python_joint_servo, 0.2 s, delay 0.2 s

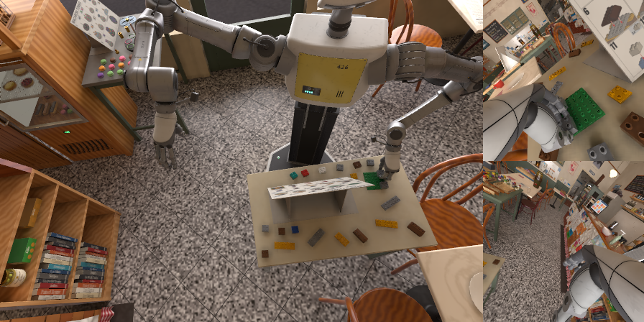R joints 62 112 -55 112 -83 56 -157, 503 -439 556, 0 0 -100, 100 0 0, 104, tips 9 -10 133, 25 112 135, 6 113 135, -11 113 131. L joints -37 62 -50 113 -50 -47 115, 163 376 31, 0 0 -100, -96 -27 0, 25, tips 15 -31 134, 25 -72 135, 6 -72 135, -11 -46 60. Torso joints 870. Base. Camera 834 -46 1268, -42 -21 -88, -26 96 -11
right.servo_j([1.089, 1.954, -0.955, 1.956, -1.440, 0.976, -2.733])
right.gripper.move(0.104)
right.move_thumb(0.009, -0.010, 0.133)
right.move_index(0.025, 0.112, 0.135)
right.move_middle(0.006, 0.113, 0.135)
right.move_ring(-0.011, 0.113, 0.131)
left.servo_j([-0.644, 1.077, -0.879, 1.975, -0.878, -0.817, 2.006])
left.gripper.move(0.025)
left.move_thumb(0.015, -0.031, 0.134)
left.move_index(0.025, -0.072, 0.135)
left.move_middle(0.006, -0.072, 0.135)
left.move_ring(-0.011, -0.046, 0.060)
torso.move(0.870)
base.move(0.000, 0.000, 0.000)

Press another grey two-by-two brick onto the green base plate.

right.servo_j([1.089, 1.952, -0.955, 1.957, -1.443, 0.976, -2.730])
right.move_middle(0.007, 0.113, 0.135)
left.servo_j([-0.623, 1.068, -0.896, 1.940, -0.891, -0.807, 2.028])
left.gripper.move(0.011)
left.move_thumb(0.016, -0.064, 0.121)
left.move_index(0.023, -0.055, 0.130)
left.move_middle(0.006, -0.056, 0.129)
torso.move(0.871)
